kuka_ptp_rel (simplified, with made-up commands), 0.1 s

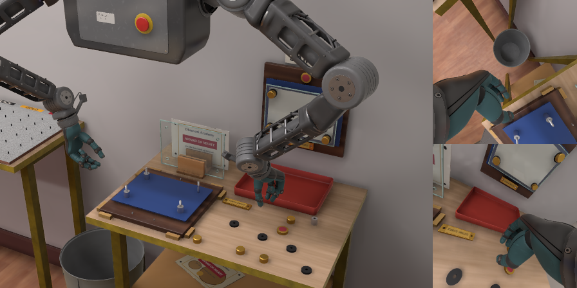R joints -25 66 -64 116 -45 -62 125, 124 -309 83, 1 2 -100, 95 -32 0, 26, tips 15 26 124, 24 67 126, 6 68 125, -10 40 66. L joints -59 40 -5 115 49 -45 95, 89 240 94, -1 -86 -50, 1 -50 86, 30, tips 15 -24 125, 24 -69 125, 6 -70 126, -10 -40 66. Torso joints 611. Base. Camera -1231 -764 1025, 80 36 -47, 42 -91 1

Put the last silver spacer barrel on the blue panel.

R: PTP_REL {A1 0.34, A2 1.05, A3 1.24, A4 -1.61, A5 1.69, A6 1.61, A7 1.92}
R: GRIP(26.0)
L: GRIP(30.1)
